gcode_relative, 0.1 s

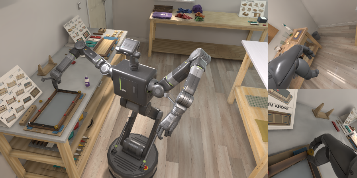R 200 -660 59, 0 0 -100, -47 -88 0, 20, tips 14 28 124, 24 64 125, 6 62 125, -10 43 56, -22 41 51. L 331 393 271, 0 0 -100, -95 30 0, 46, tips 15 -16 124, 24 -77 125, 6 -77 125, -10 -40 66, -22 -39 60. Base. Camera 1015 607 1119, -68 -40 -62, -52 85 1

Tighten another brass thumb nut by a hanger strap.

T1 G91 G1 X0.0 Y0.0 Z0.0 A-0.1 B-0.1 C4.5 S22.2
T1 M100 (index) -0.2 2.4 0.1
T1 M100 (middle) 0.0 2.1 0.3
T2 G91 G1 X0.3 Y-0.2 Z0.0 A0.0 B0.0 C0.0 S46.0
